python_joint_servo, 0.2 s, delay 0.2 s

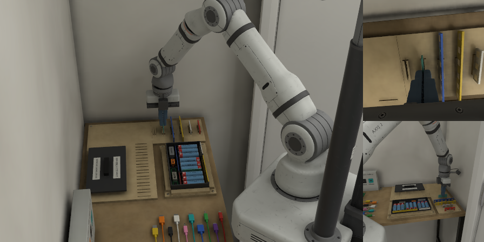R joints 9 47 95 0 38 38, 631 -90 41, 0 0 -100, -73 -69 0, 1. Torso joints 526. Base. Camera -361 1096 1102, 50 -65 -56, -79 -61 0
arm.servo_j([0.158, 0.822, 1.655, 0.003, 0.659, 0.655])
arm.gripper.move(0.001)
torso.move(0.526)
base.move(0.000, 0.000, 0.000)

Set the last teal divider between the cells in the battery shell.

arm.servo_j([0.139, 0.707, 1.804, 0.005, 0.628, 0.311])
arm.gripper.move(0.000)
